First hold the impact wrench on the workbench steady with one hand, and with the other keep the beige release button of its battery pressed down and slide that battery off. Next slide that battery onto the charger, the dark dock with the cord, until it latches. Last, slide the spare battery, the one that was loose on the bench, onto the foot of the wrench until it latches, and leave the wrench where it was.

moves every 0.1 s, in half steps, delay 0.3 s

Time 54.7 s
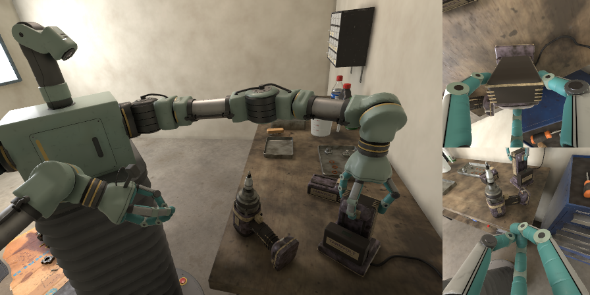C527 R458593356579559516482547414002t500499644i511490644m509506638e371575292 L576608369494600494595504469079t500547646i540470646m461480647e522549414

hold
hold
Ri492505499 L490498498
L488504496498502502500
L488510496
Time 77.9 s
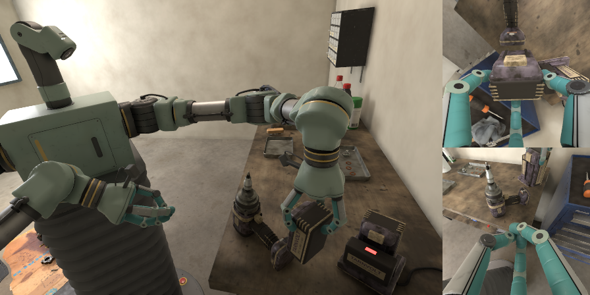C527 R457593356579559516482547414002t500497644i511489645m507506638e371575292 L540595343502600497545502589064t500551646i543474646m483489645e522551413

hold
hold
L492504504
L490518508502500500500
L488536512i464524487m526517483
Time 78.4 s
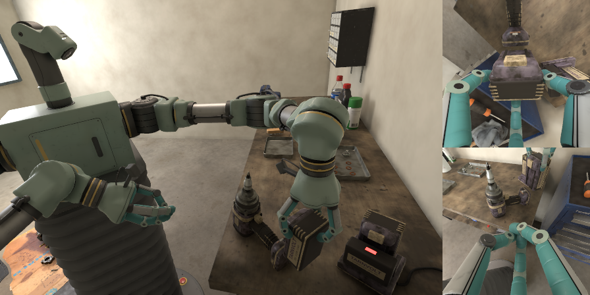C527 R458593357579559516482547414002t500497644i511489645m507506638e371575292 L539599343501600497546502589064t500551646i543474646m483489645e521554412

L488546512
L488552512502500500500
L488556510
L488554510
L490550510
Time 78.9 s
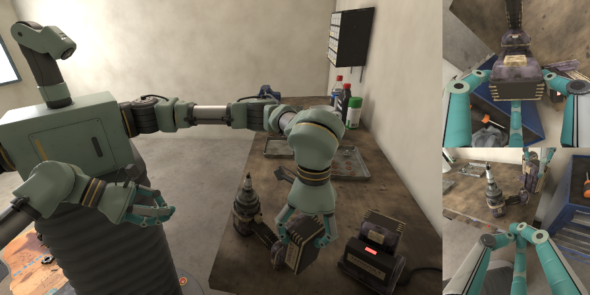C527 R458593356579559516482547414002t500497644i511489645m507506638e371575292 L537605344501600498546501589064t500551646i543474646m483490646e522557414

L492540508
L492532508
L492520508498498498500
L490514508
L490508508496500496500
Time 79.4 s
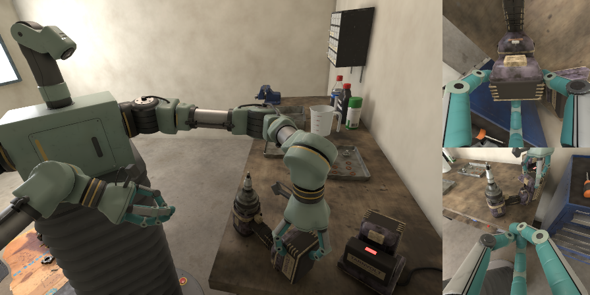C527 R458593356579559516482547414002t500497644i511489645m507506638e371575292 L536616346501600498546501589064t500551646i543474646m483490646e522563416

L488504510494500496500
L488504512494500496500t500469492i464525486m525517483
L488506512494500496500
L490510512496500496500
L490514510496500498500
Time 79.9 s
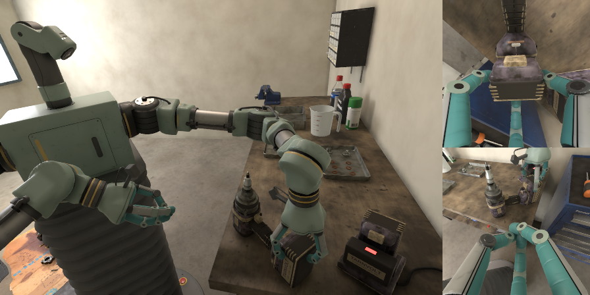C527 R458593356579559516482547414002t500497644i511489645m507506638e371575292 L535619347504600495546502589064t500551646i542474646m483490646e522566419

L492518508
L492522506t500469493i465525487m525515485
L492522506502500500500
Li465522488m530517479
hold
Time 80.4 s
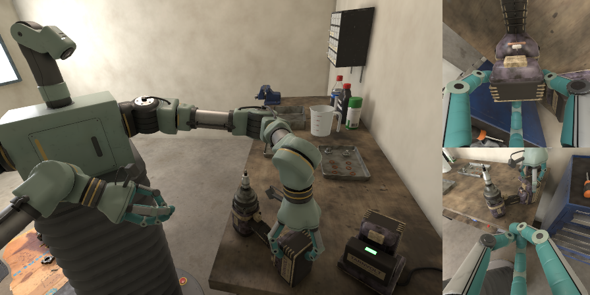C527 R457593357579559516482547414002t500497644i511489645m507506638e371575292 L535620348506599491546505589064t500551646i542474646m482490645e522568423

hold
hold
hold
hold
L498522500
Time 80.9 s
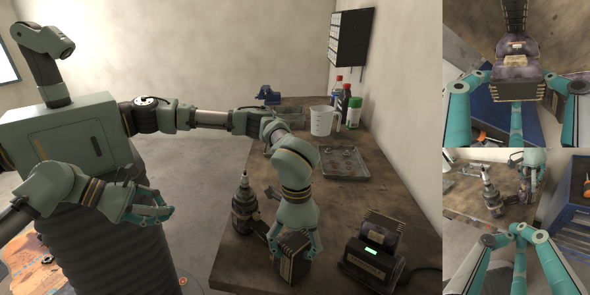C527 R457593357579559516482547414002t500497644i511489645m507506638e371575292 L534620349506599492545505589064t500551646i542475646m483490644e522568423

L498526500
L498528500
L498530502
L498530502
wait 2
Lt500469494m526515483
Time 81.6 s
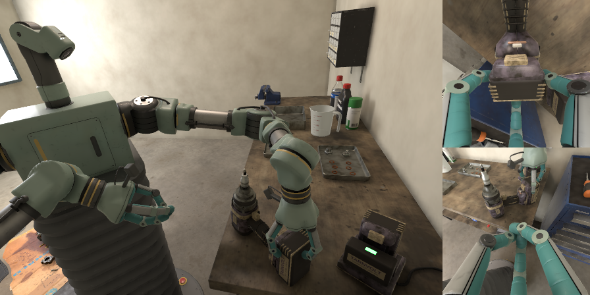C527 R457593357579559516482547414002t500497644i511489645m507506638e371575292 L534620349506599492545505589063t500551646i542475646m484491644e522568423

Rt500497501
hold
L500516500
L498498498502500500500
L500486494504500502500
L504484492506500504500
L506482490510500506500
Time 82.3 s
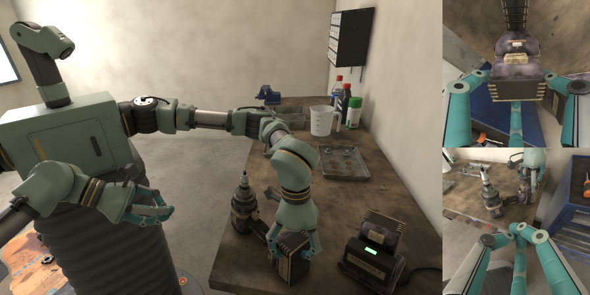C527 R457593357579559516482547414002t500497644i511489645m507506638e371575292 L534620349506600492545504589062t500551646i542475646m486491642e522568423

L506480492512500506500
Ri491506498 L502480492510500506500m527516481
L500482496
hold
hold
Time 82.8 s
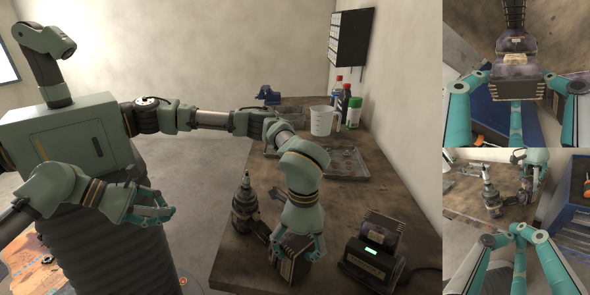C527 R458593356579559516482547414002t500497644i511489645m507506639e371575292 L535619347502600498545501589062t500551646i542474646m485491643e522566419

hold
hold
L494494506500500498500
L490498510498502496500
L490500512
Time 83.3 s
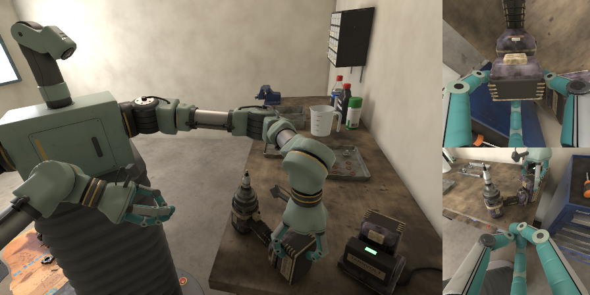C527 R458593357579559516482547414002t500497644i511489644m507506639e371575292 L536618347501600499545500589062t500551646i542474646m485491643e522565417

L492502510
L492500510
L492498510
L490496512
L488494512
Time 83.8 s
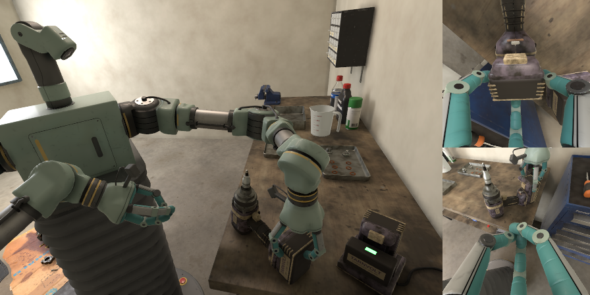C527 R457593357579559516482547414002t500497644i511489644m507506639e371575292 L535619348503600498546500589062t500551646i542474646m485491643e522566419

L486492514
L488494514i465524488m528517480
L490500512
L492506508
Rm490501506 L494512506
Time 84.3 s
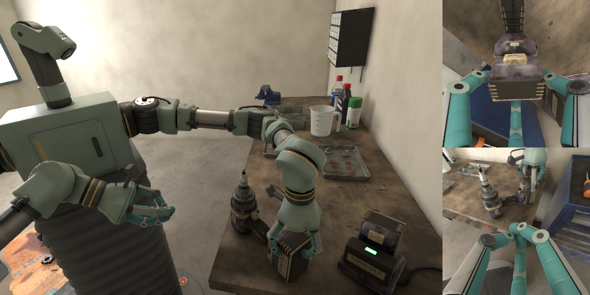C527 R458593356579559516482547414002t500497644i511489644m507506639e371575292 L534619350503600498546501589062t500550646i542474646m485491643e522566421

L492516506
L494520506
Rt500497501 L494524504
L494528504
L492530506i465523488m527516482
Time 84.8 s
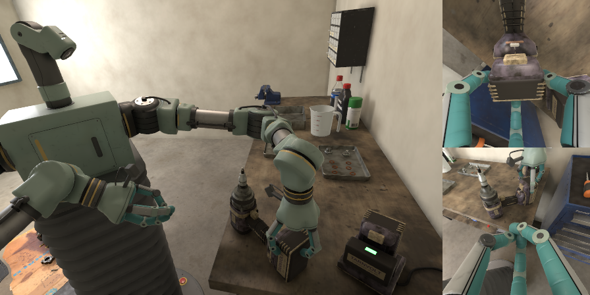C527 R457593357579559516482547414002t500497644i511489644m507506639e371575292 L534620351503600497546501589062t500551646i541474646m485491643e522566422

hold
hold
hold
hold
L496526506t500471494i467521489m525515483
Rt500496501 L496514504500498500500t500486498i483511497m513508493
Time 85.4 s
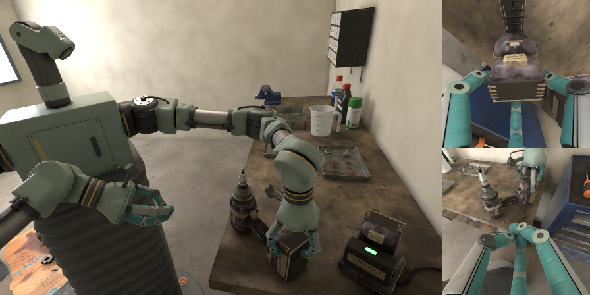C527 R457593357579559516482547414003t500497644i511489644m507506639e371575292 L533620350503600497546501589062t500551646i541474646m485491643e522567422

L498500502t500501500i500500501m500500501
L498496500t500502500i501499500m499499501
Lt500502500i502499500m498499500
Lt500503500i503499500m497498500
Lt500508500i507497500m487493501
Li510497500m477487502
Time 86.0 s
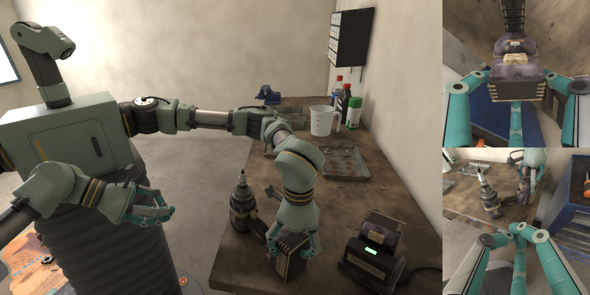C527 R458593356579559516482547414003t500496644i511488644m507506639e371575292 L533620350502600498545501589066t500553646i543472646m484490644e522567421

L496496502t500502500i505499500m474485502
Lt500497500i500502500m480489501
L498494502t500495501i496503500m489494501
L496480500
Ri491507499 L496460502500502500500m498499500
